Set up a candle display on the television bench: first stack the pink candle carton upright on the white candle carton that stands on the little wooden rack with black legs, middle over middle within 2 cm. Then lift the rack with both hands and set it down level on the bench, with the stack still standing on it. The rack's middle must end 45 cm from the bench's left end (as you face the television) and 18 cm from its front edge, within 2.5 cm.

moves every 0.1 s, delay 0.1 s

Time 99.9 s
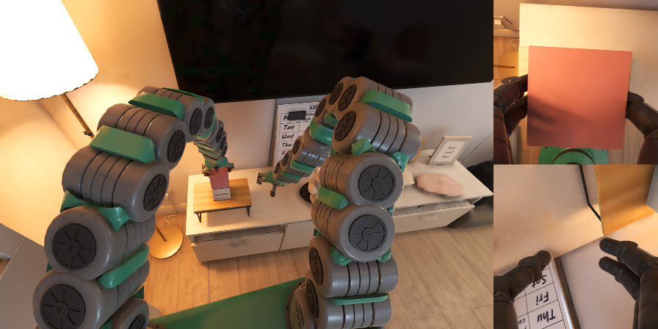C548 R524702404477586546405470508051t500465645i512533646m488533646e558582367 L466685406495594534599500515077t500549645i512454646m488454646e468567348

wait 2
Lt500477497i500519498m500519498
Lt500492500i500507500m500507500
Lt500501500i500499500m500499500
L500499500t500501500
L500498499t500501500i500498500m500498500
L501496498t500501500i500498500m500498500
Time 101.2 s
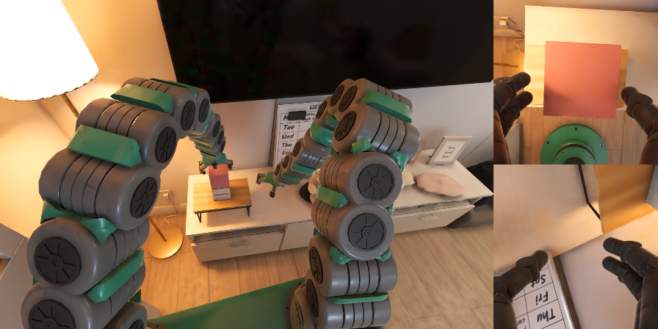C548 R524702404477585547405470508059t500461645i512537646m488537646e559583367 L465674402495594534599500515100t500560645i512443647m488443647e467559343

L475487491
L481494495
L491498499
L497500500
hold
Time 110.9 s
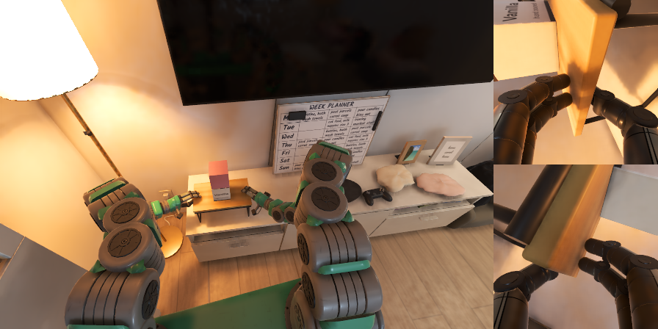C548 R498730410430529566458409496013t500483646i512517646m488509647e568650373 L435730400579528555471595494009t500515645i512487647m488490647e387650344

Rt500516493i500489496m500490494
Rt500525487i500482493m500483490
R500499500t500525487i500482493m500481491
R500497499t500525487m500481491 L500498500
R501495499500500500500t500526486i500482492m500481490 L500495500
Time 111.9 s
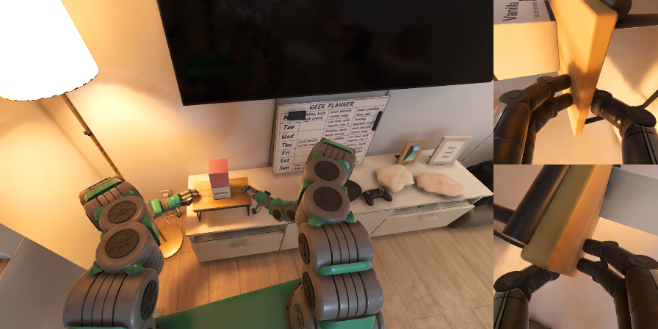C548 R498727410430529566458409496009t500485645i512515645m488507646e569648373 L435727401579527555471596494007t500514645i512488646m488491646e386647344

hold
hold
R502497500 L500497500
R503495501 L502495501
R506491502 L505491502
R510488503 L509488504
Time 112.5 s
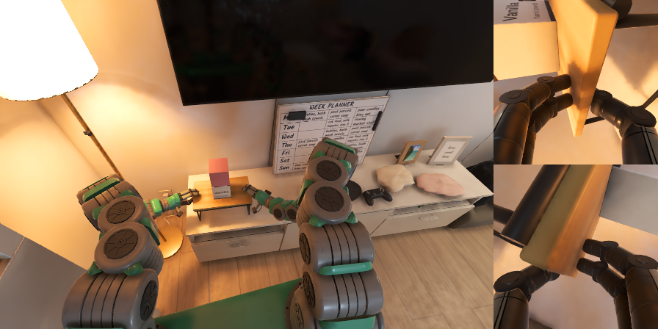C548 R499725410430529566459409496009t500485645i512515645m488507646e570647373 L436725401579527555471596494007t500514645i512488646m488491646e386646344

R518486506 L516485507
R525486508 L523485509
R532488511 L531488511
R538492513e532489494 L536493512
R541496514 L540496513
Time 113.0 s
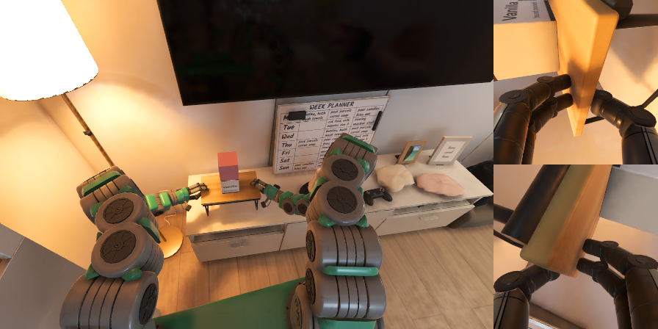C548 R511719415430529566459409496009t500485645i512514645m488507646e581640372 L448719405579527555471596494007t500514645i512488646m488491646e392640347

R544498515 L542498514
R544498515 L542498515
R543499515 L541498516e540499511
R544499515 L542499515
R543500515 L542500515
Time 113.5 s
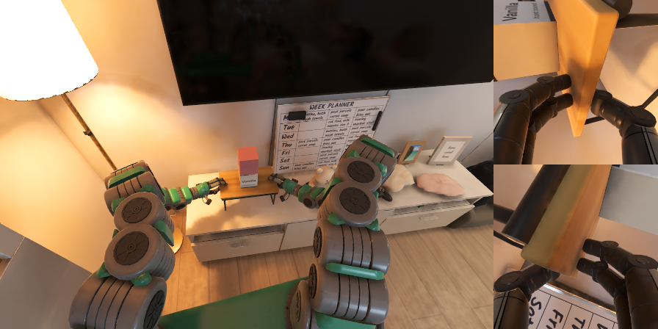C548 R531719422430529565459409495009t500485645i512514645m488507646e597638371 L469719413579527554471596494007t500514645i512488646m488491646e410640355

R540504513 L538502513
R536507512 L534506512
R529511509 L527511509500499501500
R522514507 L521515507
R515515505 L513516505
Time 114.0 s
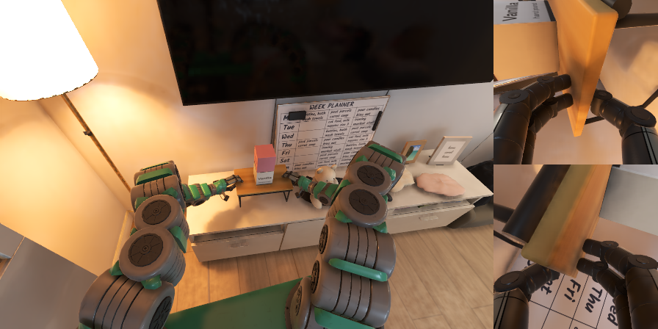C548 R551722429430528565459409496009t500485645i512514645m488507646e608640371 L488722420579528554471595494007t500514645i512488646m488491646e430643361

R509515502 L507514503
R505512501 L503511502
R502508501 L501508500
R501504500 L499505500
R501501500
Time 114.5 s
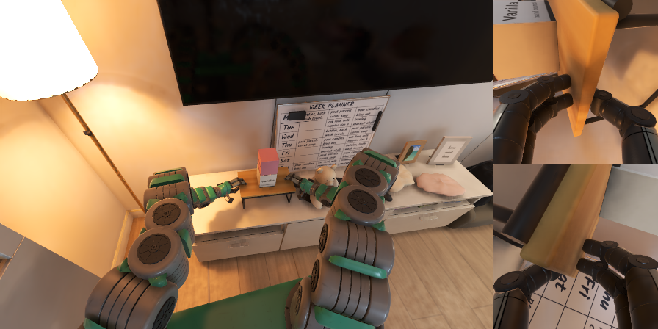C548 R555730431430529565459409496009t500485645i512514645m488507646e608648372 L493730422579528555471595494007t500514645i512488646m488491646e436651361

L499500500
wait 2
R500500500t500514494i500491497m500491496 L499501500t500486494i500511496m500510496
Rt500499500i500499500m500499500 L499500500t500499500i500501500m500501500
Ri500501500m500501500 Lt500501500i500499500m500499500
Rt500498500i500501500m500501500 Lt500501500i500499500m500499500
R501500500t500499500i500502500m500502500 L499501499t500501499i500498499m500498499
R502500498t500498500i500503500m500503500 L497501498t500502499i500498499m500497499
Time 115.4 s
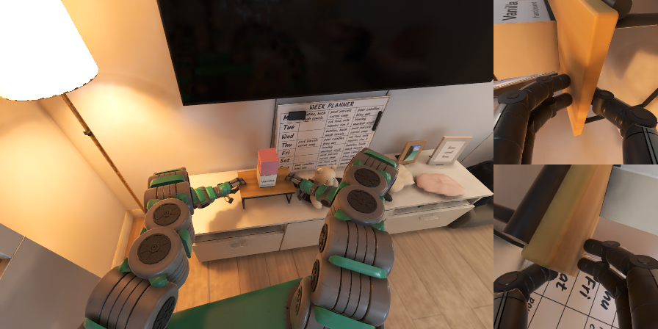C548 R556730431430529566458409496013t500483646i512516646m488509646e608648372 L493730422579528555471595494011t500516646i512486647m488489647e436651361

R507500493t500491500i500510500m500514500 L492500494t500509499i500491499m500488499
R512500487t500486499i500515500m500519500 L486500489t500514500i500486500m500484500
R518498478t500486500i500515501m500519501 L480498482t500515500i500484500m500482501
R521496471t500491500i500509501m500513500 L478496474t500510500
R521493465i500502500 L483493466i500494500e474489483
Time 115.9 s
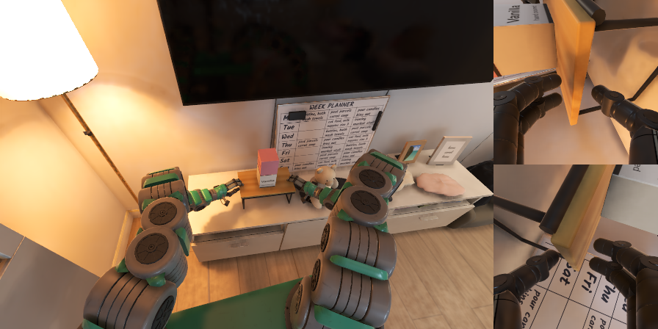C548 R559730427430529566458409496035t500473645i512527646m488522646e614647367 L488730418578528555470595494032t500526645i512477646m488477646e430649359

R518490460t500499500 L489490460
R513488459i500499500 L495487461
R509488462 L499487464
R507491473 L500491476
R504495483 L501495486
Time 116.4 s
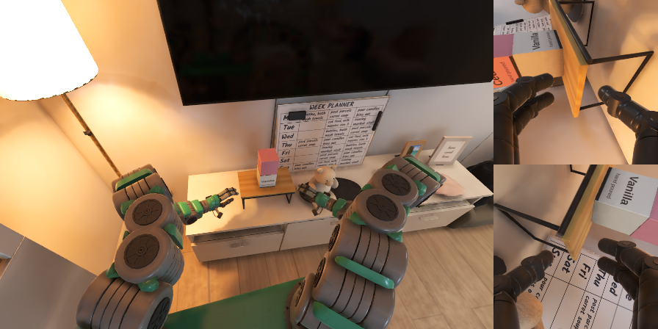C548 R569724406431529566458409496048t500467645i512532647m488532646e629642351 L482724398578528556470595494048t500533645i512469646m488468647e416643348

R502498492 L500498494
hold
hold
hold
hold
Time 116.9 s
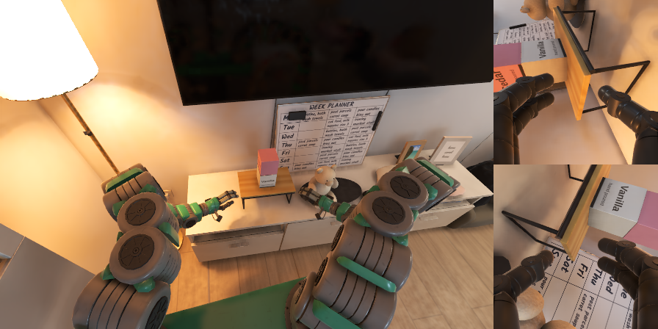C548 R570722401430529566458409496048t500467645i512532647m488532646e632641347 L482722394578528555470595494048t500533645i512469646m488468647e414642347

hold
hold
hold
hold
hold
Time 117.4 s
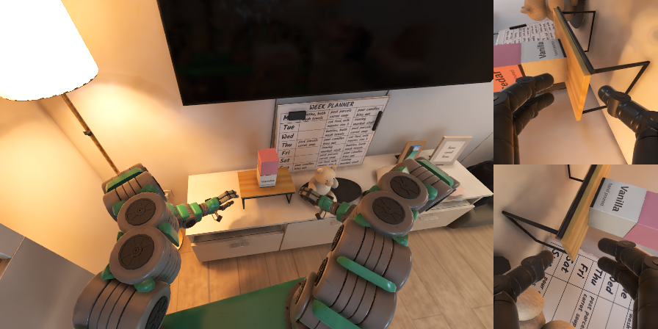C548 R570722401430529566458409496048t500467645i512532647m488532646e632641347 L482722394579528555470595494048t500533645i512469646m488468647e414642347

hold
hold
hold
hold
hold
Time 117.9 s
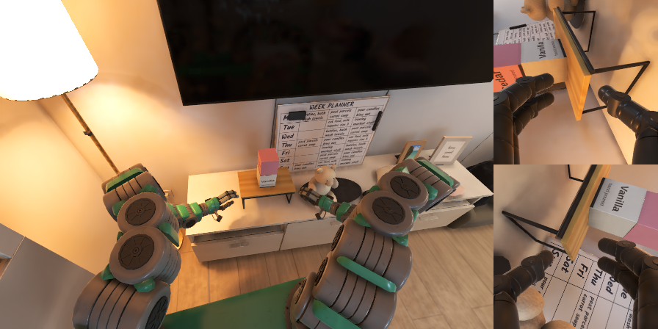C548 R570722401430529566458409496048t500467645i512532647m488532646e632641347 L482722394579528555470595494048t500533645i512469646m488468647e414642347

done
